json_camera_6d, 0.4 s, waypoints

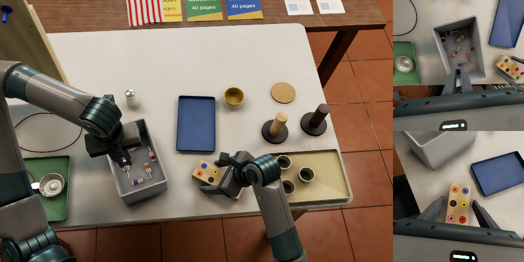R 47 143 1151, -47 16 87, 49 -77 41, 88. L -202 85 1036, 3 44 90, 97 -24 9, 13. Camera 1108, 4 -45 -89
{"right": {"position": [0.047, 0.143, 1.151], "rotation": [-0.737, -0.616, -0.280, 0.489, -0.771, 0.408], "gripper": 0.088}, "left": {"position": [-0.202, 0.085, 1.036], "rotation": [-0.251, -0.864, 0.436, 0.968, -0.236, 0.090], "gripper": 0.013}}

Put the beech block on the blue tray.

{"right": {"position": [0.047, 0.143, 1.152], "rotation": [-0.736, -0.616, -0.280, 0.490, -0.770, 0.408], "gripper": 0.048}, "left": {"position": [-0.202, 0.085, 1.036], "rotation": [-0.251, -0.864, 0.436, 0.968, -0.236, 0.090], "gripper": 0.000}}
